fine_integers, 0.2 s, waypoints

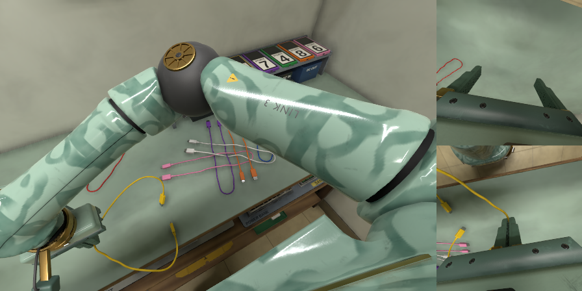R 360 150 900, 12 0 -99, -5 100 -1, 3. L 425 362 986, 26 1 -97, 0 100 1, 110. Base. Head -29 52. Camera 132 -35 1368, 54 -30 -78, -48 -88 0
35984,15017,89952,-714,30249,-115,255,42527,36200,98588,-31,28791,95,11000,0,0,0,-5008,9005

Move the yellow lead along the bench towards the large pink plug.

35970,16197,86104,-739,30179,-14,0,42536,36162,98589,-27,28790,89,11000,3,18,-3,-4987,9011
